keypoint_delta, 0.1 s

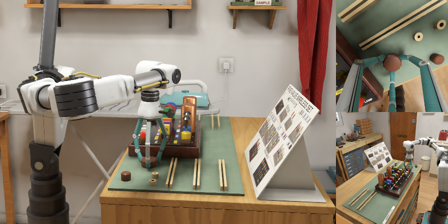R -56 494 1395, -1 100 0, -90 0 -45, 46, tips 0 -27 205, 25 16 205, -26 16 205. Base. Camera 527, 0 23 97, 100 -1 0

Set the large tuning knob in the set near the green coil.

R499450500487500495515501504t500520496i479485494m520485495 B500500500
